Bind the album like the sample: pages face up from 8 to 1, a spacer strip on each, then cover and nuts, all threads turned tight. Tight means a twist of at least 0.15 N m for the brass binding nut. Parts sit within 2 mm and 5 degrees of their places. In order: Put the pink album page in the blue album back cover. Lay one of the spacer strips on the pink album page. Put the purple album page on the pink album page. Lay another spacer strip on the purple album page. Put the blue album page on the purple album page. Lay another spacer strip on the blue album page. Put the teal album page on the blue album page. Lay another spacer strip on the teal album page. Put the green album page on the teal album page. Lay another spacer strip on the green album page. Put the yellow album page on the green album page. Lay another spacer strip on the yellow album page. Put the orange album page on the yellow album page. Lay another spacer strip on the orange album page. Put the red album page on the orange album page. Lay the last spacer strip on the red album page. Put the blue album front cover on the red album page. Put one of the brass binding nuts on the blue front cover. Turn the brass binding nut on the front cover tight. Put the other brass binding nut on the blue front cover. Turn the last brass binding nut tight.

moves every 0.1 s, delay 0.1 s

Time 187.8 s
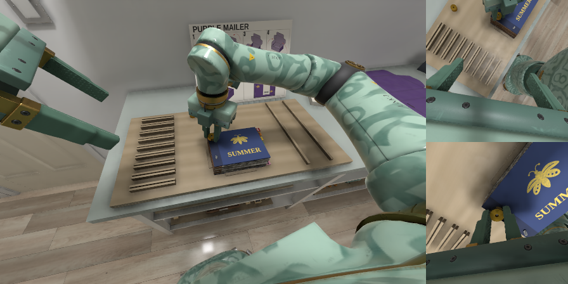C551 R499584322500600501589500455022e570544328 L459539294540588525552500415110e381504237 E479551

R501501500499539501500
R501501500499548500500
R501501500499549500500e498508500
R501501499499549500500
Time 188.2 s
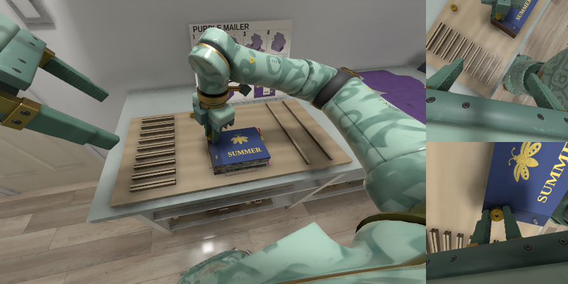C551 R499583322499600501548501412022e569547328 L459538294540588525552500415110e382504237 E479551

R501501499499546500500e500501500
R501501499499530500500
R501501499499512500500
hold
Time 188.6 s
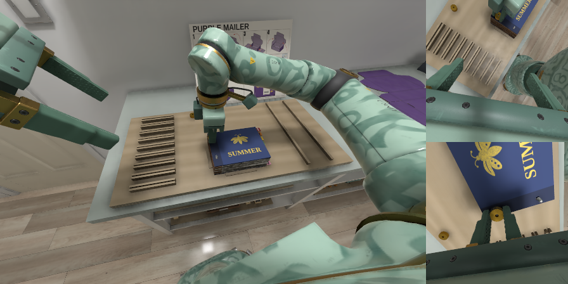C551 R499583322499600502506502400022e569548328 L459538294540588525552500415110e382504237 E479551

hold
R500499500500500500500
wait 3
R501500500500500500511
hold
hold
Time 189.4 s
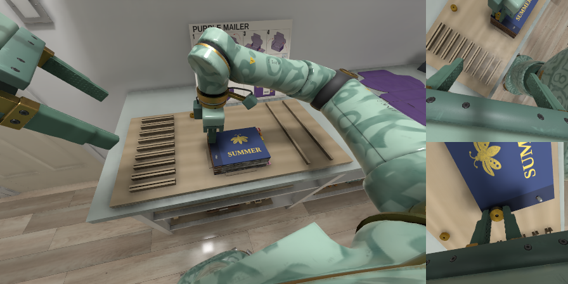C551 R499583322499600501506501400033e569548328 L459538294540588525552500415110e382504237 E479551

R500499499
R500499499500492500500
R500500499500470500500
R500501499500451500500
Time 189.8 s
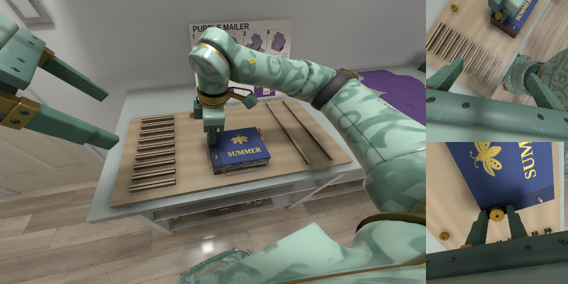C551 R499583322499600501515501401033e570546328 L459538294540588525552500415110e382504237 E479551

R500500499501443500500
R500499499502442500500
R500499499502442500500
R500499499501442500500
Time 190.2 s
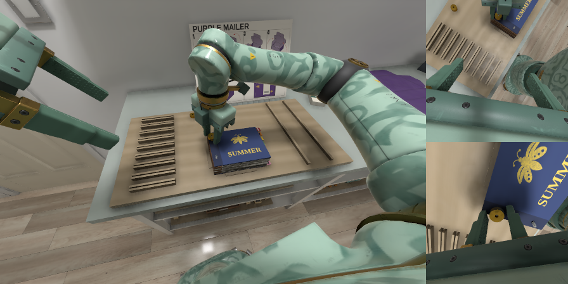C551 R499584321499600501582501443033e571540328 L459538294540588525552500415110e382504237 E479551

R500499500501442500500
R500499500501442500500
R500499499501442500500
R500499499502442501500
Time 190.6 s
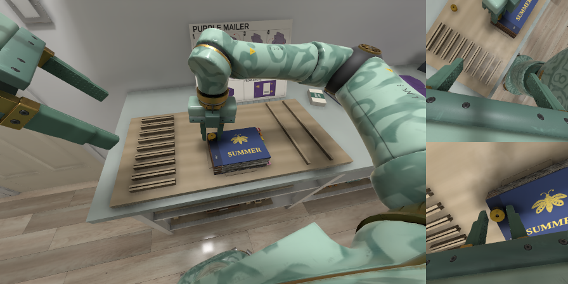C551 R499584321500600500597500523033e571534328 L459538294540588525552500415110e382504237 E479551

R500499499502442501500
R500499500501442500500
R500499500501442500500
R500499499501442500500
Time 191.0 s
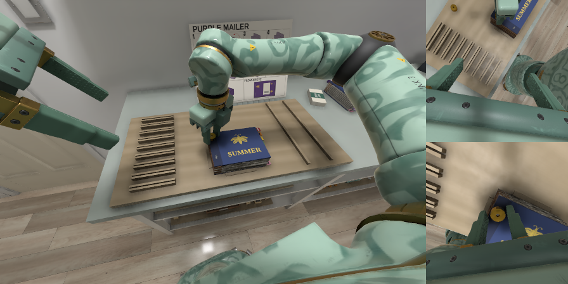C551 R499584322500600501548500588033e572529328 L459538294540588525552500415110e382504237 E479551

R500499499502442500500
R500499499502442500500
R500499499501442500500
R500499500501442500500
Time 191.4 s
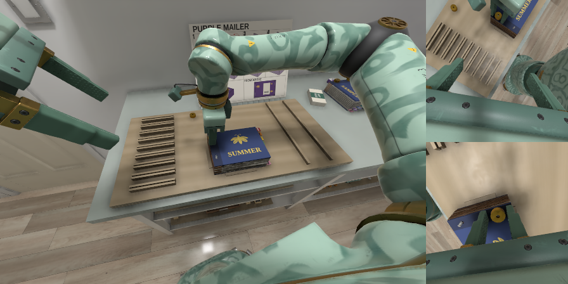C551 R499584321500600501467499595033e572525327 L459538294540588525552500415110e382504237 E479551

R500500500501442500500
R500499499502442500500
R500499499502442500500
R499499499501442500500
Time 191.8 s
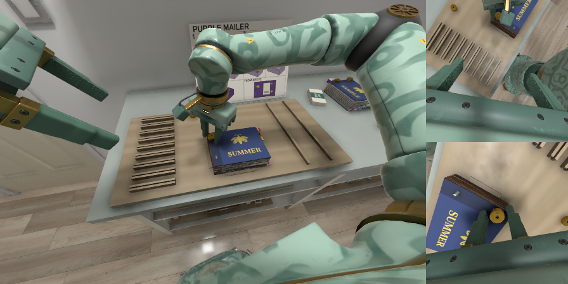C551 R499584321500600501408499539033e571521326 L459538294540588525552500415110e382504237 E479551

R500500500501442500500
R500499500501442500500
R500499499502442500500
R500499499502450500500
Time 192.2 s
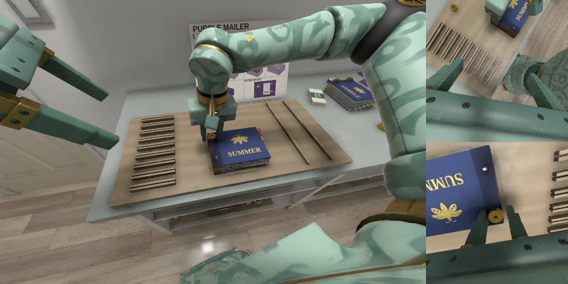C551 R499584321499600501409500458033e571518326 L459538294540588525552500415110e382504237 E479551

R500500499501472500500
R500500500500491500500
hold
hold
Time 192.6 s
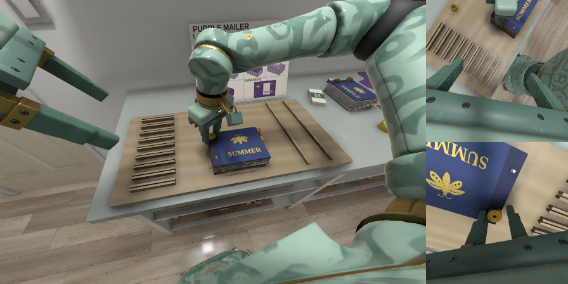C551 R499584321499600501430500429033e571517325 L459538294540588525552500415110e382504237 E479551

R501499499500500500468
hold
hold
hold
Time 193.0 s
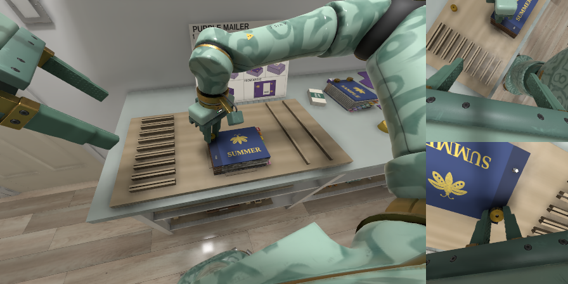C551 R499584321499600501430500429022e571517325 L459538294540588525552500415110e381504237 E479551

R499499499500509500500
R499499499499530500500
R500499500499549500500
R500499500498558500500
